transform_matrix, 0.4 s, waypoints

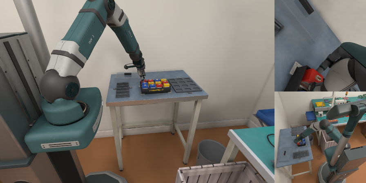R 386 515 57, 22 -12 -97, 22 97 -7, 12, tips 15 27 124, 15 65 125, 7 44 65. Base. Camera 280 -421 497, 5 87 -49, 100 -8 -3
matrix: -0.950 0.221 0.221 0.386 0.199 0.973 -0.121 0.515 -0.241 -0.071 -0.968 0.057; gripper: 0.012; thumb: 0.015 0.027 0.124; index: 0.015 0.065 0.125; middle: 0.007 0.044 0.065
base: 0.000 0.000 0.000

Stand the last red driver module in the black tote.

matrix: -0.950 0.222 0.221 0.386 0.199 0.973 -0.121 0.515 -0.242 -0.071 -0.968 0.057; gripper: 0.014; thumb: 0.015 0.025 0.125; index: 0.016 0.067 0.125; middle: 0.007 0.043 0.065
